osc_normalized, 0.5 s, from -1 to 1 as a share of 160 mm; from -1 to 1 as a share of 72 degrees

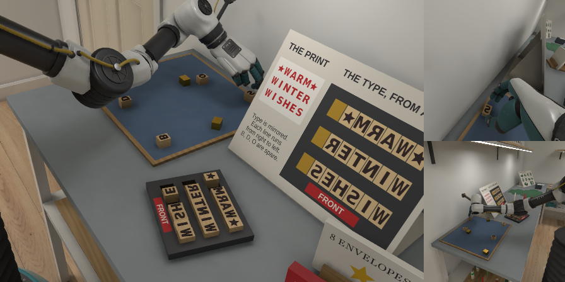R 419 -730 77, 35 -27 -90, -62 -78 -1, 36, tips 14 21 124, 24 72 125, 6 72 125, -10 41 66, -21 39 60. Base. Camera -602 -660 635, 80 1 -60, 6 -100 6

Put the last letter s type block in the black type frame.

[-0.001, -0.033, -0.033, -0.006, -0.005, -0.016, 0.25, 0.000, 0.000, 0.000, 0.000, 0.000, 0.000, 0.000, 0.000, 0.000, 0.000, 0.000, 0.000, 0.000, 0.000, 0.000, 0.000, 0.000, 0.000]
